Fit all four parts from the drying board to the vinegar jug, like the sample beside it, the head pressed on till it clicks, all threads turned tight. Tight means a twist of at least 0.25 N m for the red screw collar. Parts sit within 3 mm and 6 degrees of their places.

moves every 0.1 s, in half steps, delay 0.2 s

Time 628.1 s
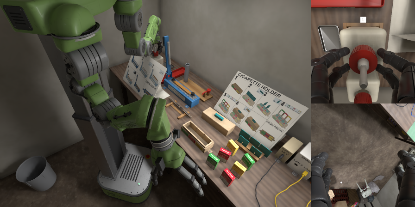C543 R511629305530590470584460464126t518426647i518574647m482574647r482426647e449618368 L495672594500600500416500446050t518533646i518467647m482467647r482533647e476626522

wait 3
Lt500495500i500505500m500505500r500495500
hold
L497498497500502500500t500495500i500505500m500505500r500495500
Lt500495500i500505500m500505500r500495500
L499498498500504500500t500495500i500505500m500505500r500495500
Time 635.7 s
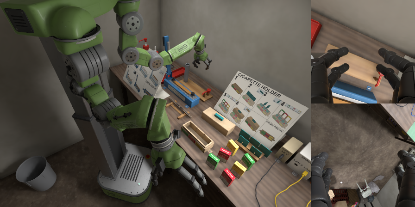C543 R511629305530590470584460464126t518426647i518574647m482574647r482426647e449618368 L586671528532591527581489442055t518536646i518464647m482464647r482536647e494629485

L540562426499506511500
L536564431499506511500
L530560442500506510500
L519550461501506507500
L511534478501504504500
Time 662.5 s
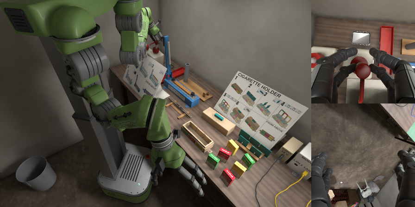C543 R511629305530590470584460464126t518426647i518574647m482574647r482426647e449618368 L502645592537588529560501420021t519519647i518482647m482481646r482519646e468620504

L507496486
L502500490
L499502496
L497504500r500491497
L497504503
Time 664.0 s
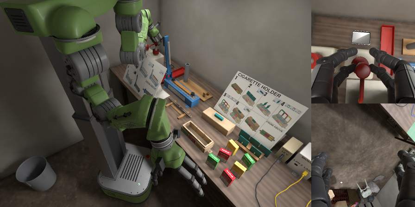C543 R511629305530590470584460464126t518426647i518574647m482574647r482426647e449618368 L501648593538588528560500420021t519519647i518482647m482481647r482519646e468621505

hold
L494504502r500490497
L492510506497500500500
L492514509
L492514509m500511496
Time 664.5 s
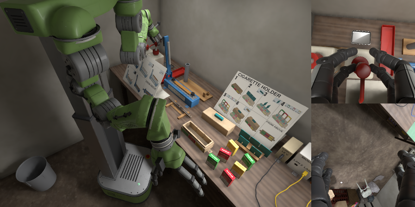C543 R511629305530590470584460464126t518426647i518574647m482574647r482426647e449618368 L501650594538588527560499420021t519519647i518482647m482481647r482519647e468621505

L491512508500500500500
L492510506500500500500
L494510505
L494508505500500500500
L494502502500500500500r500490496
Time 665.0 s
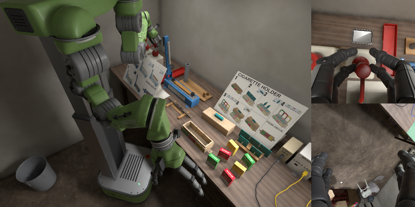C543 R511629305530590470584460464126t518426647i518574647m482574647r482426647e449618368 L500654596538589526560498420021t519519647i518482647m482481647r482519647e468622507

hold
Lm500511495
Lr500490497
L499498498t500503500i500497500m500507496r500493497
Lt500509500i500491500m500501497r500499498
Lt500513500i500486500m500493498r500507499
Lt500516500i500483500m500486499r500515500
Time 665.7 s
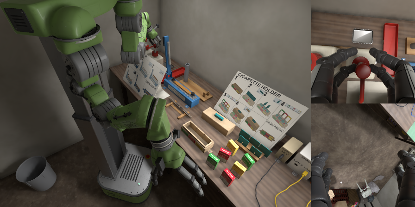C543 R511629305530590470584460464126t518426647i518574647m482574647r482426647e449618368 L499654597538589526560497420024t519520647i518480647m482481646r482519646e467622508

Li500488500m500484500r500517500
Lm500487501r500513501
Lm500493502
hold
hold
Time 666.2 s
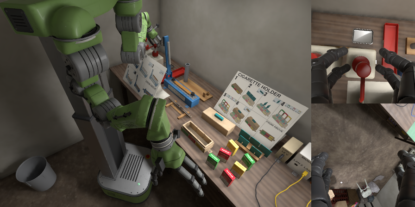C543 R511629305530590470584460464126t518426647i518574647m482574647r482426647e449618368 L499654597538589526560498420059t519538647i518463647m482464645r482537646e467622508

hold
L499498498502496506500t500495500i500505500m500505500r500495500
L499494498505492512500
L500492497504488515500t500495500i500505500m500505500r500495500
L501492494506486516500t500496500i500505500m500505500r500495500
L499494496508486516500t500494499i500509499m500509499r500491499
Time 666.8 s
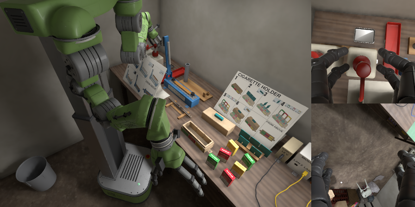C543 R511629305530590470584460464126t518426647i518574647m482574647r482426647e449618368 L499654597532590529563503423052t519534647i518466647m482466647r482534646e469622506

L500492497507488515500t500498500i500502500m500502500r500498500
L500494497506490513500t500494499i500509498m500508498r500492498
L499494498505492509500t500501500i500498500m500498500r500502500
hold
Lm500496501r500504501
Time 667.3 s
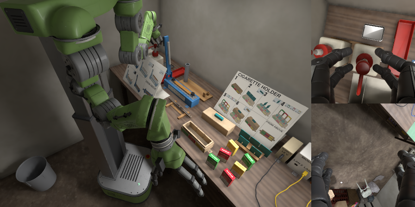C543 R511629305530590470584460464126t518426647i518574647m482574647r482426647e449618368 L499652596516591537570516431036t518527646i518475646m482474646r482526645e471622503

Lr500502501
hold
Lt500498500i500502500m500502500r500498500
Lt500493500i500508500m500508500r500492500
Lt500489500i500511500m500511500r500488500
Lt500498500i500504499m500504499r500496499
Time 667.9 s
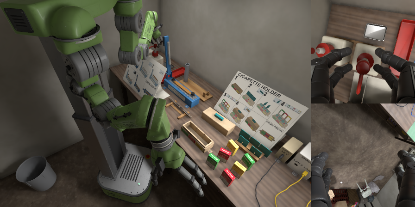C543 R511629305530590470584460464126t518426647i518574647m482574647r482426647e449618368 L499652596515591538571517431038t518527646i518473646m482473646r482527647e471622503

Lt500488496i500518494m500518494r500481494
Lt500497500i500503500m500504500r500499500
L499498498501500502500t500493499i500509498m500511497r500488497
Lt500486494i500520491m500527488r500472487
Lt500476487i500533480m500539477r500459476
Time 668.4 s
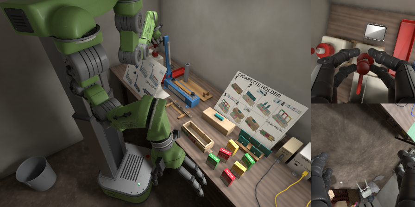C543 R511629305530590470584460464126t518426647i518574647m482574647r482426647e449618368 L499652596515591538571517431014t518516645i518486644m482480646r482521646e471622503

Lt500485492i500521487m500535481r500465481
L497498500499500498500t500510505i500485507m500501501r500499501
L497498500495502497500t500511505i500484507
L496500501493502495500m500502501r500498501
L495502504491502495500m500504500r500496500
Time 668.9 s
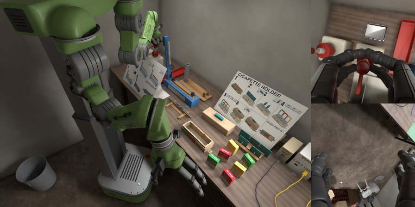C543 R511629305530590470584460464126t518426647i518574647m482574647r482426647e449618368 L499652596516592537571516431010t518515645i518489644m482480647r482520647e471622504

L497502505488502492500t500501500i500497501r500495500
L497502505488504492500i500499501m500505500
L494502505488502492500t500499501r500494499
L494502505489502493500t500499500i500501500r500493498
L497504505489502493500t500499500m500506498
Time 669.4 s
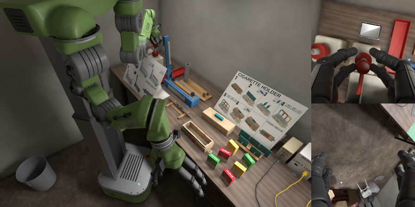C543 R511629305530591470584460464126t518426647i518574647m482574647r482426647e449618368 L498652597522594527570504428021t519518646i518482647m482480648r482521648e471619509

L495502504492502494500r500492498
L497502503493502495500r500491497
L498502501m500506498
Lr500490497
Lm500507498r500490497
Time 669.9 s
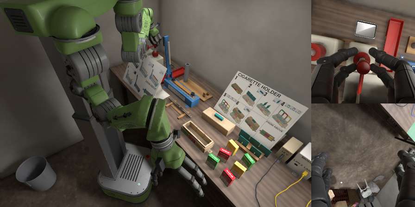C543 R511629305530590470584460464126t518426647i518574647m482574647r482426647e449618368 L498652598527594520569496427019t519518646i518482647m482480647r482520648e470617513

Lr500489496
Lm500508497
L497502500500504497500r500489496
L497502500502506496500m500509497r500488496
L496502501503506495500
L497502500502506496500m500510497
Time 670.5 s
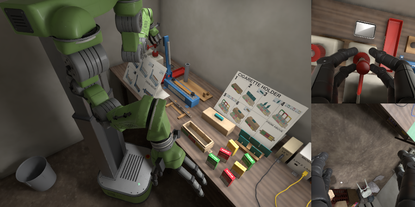C543 R511629305530590470584460464126t518426647i518574647m482574647r482426647e449618368 L498653598529594519567495426019t519518646i518482647m482480647r482520647e470617513

L497502500500506497500r500487496
L498502501
Lm500511497r500486495
hold
Lt500503500i500497500m500508497r500489496
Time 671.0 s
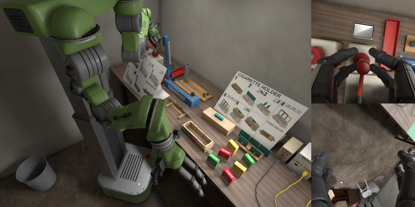C543 R511629305530590470584460464126t518426647i518574647m482574647r482426647e449618368 L498653598531593519564494424019t519518646i518482647m482480647r482520647e469617513

Lt500509500i500491500m500501497r500495496
Lt500514500i500486500m500494498r500502497
Lt500515500i500485500m500488499r500509498
Li500489500m500486500r500511500
Lm500489501r500512500
Lr500509501
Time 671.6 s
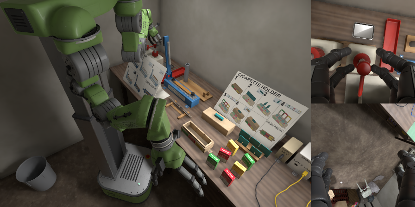C543 R511629305530590470584460464126t518426647i518574647m482574647r482426647e449618368 L498653598531593519564494424052t519535647i518467647m482470645r482527645e469618513

Lm500497501r500505502
Lm500499501
hold
hold
L499464498499492498500
L497430497499482498500
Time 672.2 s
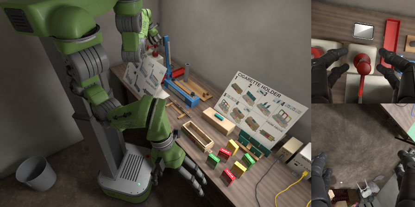C543 R511629305530590470584460464126t518426647i518574647m482574647r482426647e449618368 L498653598531593519564494423056t519536647i518464647m482464647r482536647e469618513

L498412494507478502500
L498408491515476506500
L500410490522476508500
L501420492524478507500
L499440493518484506500
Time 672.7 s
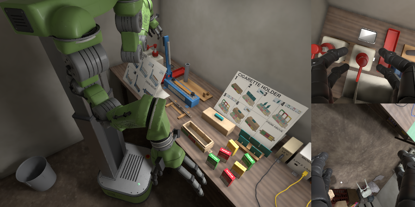C543 R511629305530590470584460464126t518426647i518574647m482574647r482426647e449618368 L498631597524591534578503437056t519536647i518464647m482464647r482536647e471613510

L499458496514488504500
L499476498
hold
hold
hold
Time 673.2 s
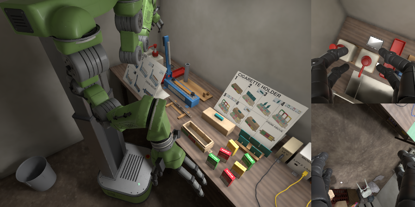C543 R511629305530590470584460464126t518426647i518574647m482574647r482426647e449618368 L498621596518587545583511446056t519536647i518464647m482464647r482536647e472612508

hold
hold
hold
hold
hold
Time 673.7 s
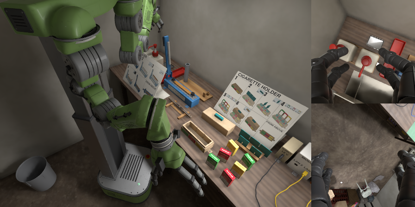C543 R511629305530590470584460464126t518426647i518574647m482574647r482426647e449618368 L498622596518588545583511445056t519536647i518464647m482464647r482536647e472612508

hold
hold
hold
hold
hold
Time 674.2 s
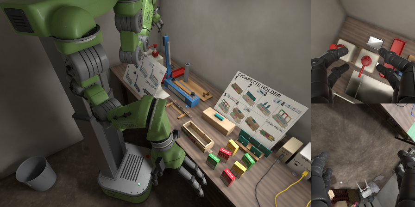C543 R511629305530590470584460464126t518426647i518574647m482574647r482426647e449618368 L498622597518588545583511445056t519536647i518464647m482464647r482536647e472612508

done
